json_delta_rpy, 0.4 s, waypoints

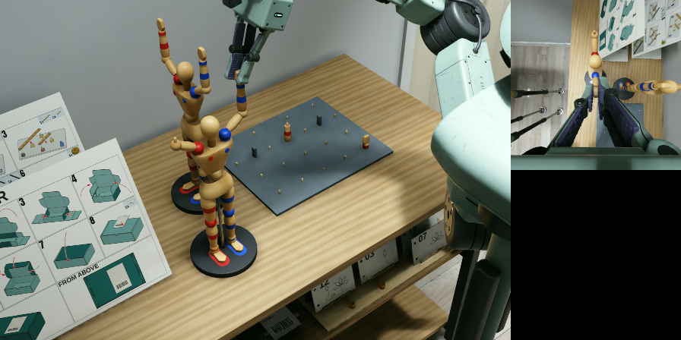R 635 181 413, -2 44 -90, 100 3 0, 7. Base. Camera -206 700 1058, 63 -40 -66, -57 -82 -5

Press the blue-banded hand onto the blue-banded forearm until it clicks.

{"arm": {"position": {"x": 0.3, "y": 1.4, "z": 0.9}, "rotation": {"roll": -0.4, "pitch": 0.2, "yaw": 0.0}, "grip": 0.00}, "base": {"forward": 0.0, "left": 0.1, "turn_left": 0.0}}
